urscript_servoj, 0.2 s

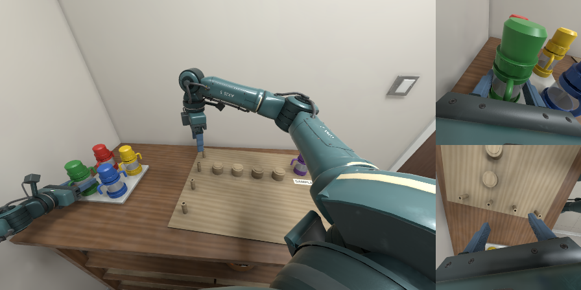R joints 94 44 -80 86 -88 103 149, 515 -246 1051, 0 0 -100, -96 28 0, 80. L joints 68 25 -88 40 -5 22 -101, 747 160 888, 74 -60 -31, -63 -77 -1, 57. Torso joints 392. Base. Head -35 34. Camera 102 -51 1339, 68 -47 -56, -57 -82 0
servoj([1.6457, 0.7661, -1.3893, 1.5008, -1.5307, 1.8025, 2.5961]) # right
rq_move(70) # right
servoj([1.1836, 0.4381, -1.5413, 0.6946, -0.0788, 0.3905, -1.7624]) # left
rq_move(123) # left
set_torso([0.392])
set_base([0.000, 0.000, 0.0000])
set_head([-0.6069, 0.5917])

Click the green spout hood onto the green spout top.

servoj([1.1712, 0.4257, -1.5282, 0.6706, -0.0784, 0.4018, -1.7770]) # left
rq_move(145) # left
set_head([-0.6057, 0.5920])
